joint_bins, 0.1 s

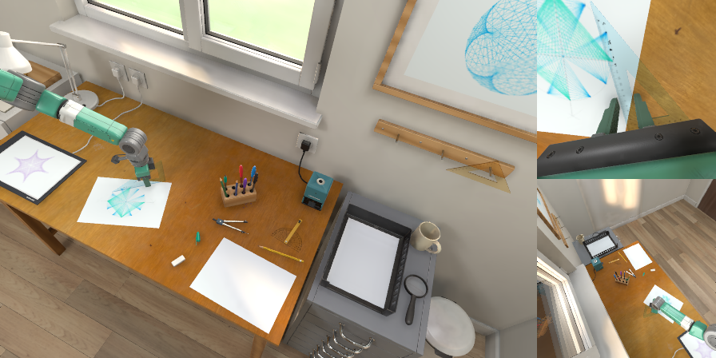R joints 52 -44 -57 88 -40 -66 150, 172 299 763, 0 0 -100, -69 72 0, 26. Torso joints 428. Base. Camera 861 -249 1826, -19 58 -79, 91 41 8

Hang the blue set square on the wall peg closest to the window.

128 128 128 128 128 128 128 44 128 128 128 128
